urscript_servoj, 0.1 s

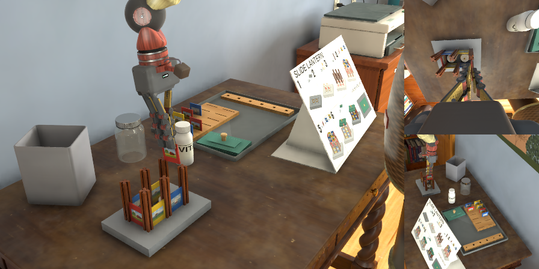R joints -19 48 25 62 6 51 37, 681 243 183, -12 4 -99, -38 -93 1, 2. Torso joints 399. Base. Camera 350 1041 629, 27 -85 -45, -96 -28 -3
servoj([-0.3241, 0.8345, 0.4414, 1.0776, 0.1037, 0.8847, 0.6420])
rq_move(251)
set_torso([0.399])
set_base([0.000, 0.000, 0.0000])

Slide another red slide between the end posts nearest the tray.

servoj([-0.3394, 0.7889, 0.4728, 1.1235, 0.0647, 0.8004, 0.6805])
rq_move(255)
